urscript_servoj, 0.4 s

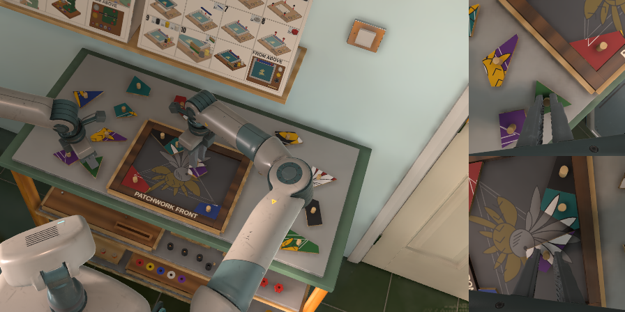R joints 99 15 -104 82 -80 79 -7, 663 -28 56, 0 1 -100, 95 -31 0, 24. L joints 115 52 -124 124 88 -61 -146, 535 254 50, 15 -11 -98, -59 -81 0, 12. Torso joints 602. Base. Camera -192 -312 1451, 54 11 -83, 34 -93 10
servoj([1.7250, 0.2579, -1.8209, 1.4281, -1.3901, 1.3789, -0.1180]) # right
rq_move(208) # right
servoj([2.0020, 0.9060, -2.1676, 2.1682, 1.5412, -1.0617, -2.5564]) # left
rq_move(232) # left
set_torso([0.602])
set_base([0.000, 0.000, 0.0000])

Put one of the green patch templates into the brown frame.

servoj([1.7304, 0.4004, -1.7667, 1.5246, -1.4512, 1.1928, 0.1417]) # right
rq_move(182) # right
servoj([2.0458, 0.7944, -2.1327, 2.0826, 1.6240, -1.0958, -2.3554]) # left
rq_move(255) # left
set_torso([0.601])
set_base([0.000, 0.000, -0.0003])
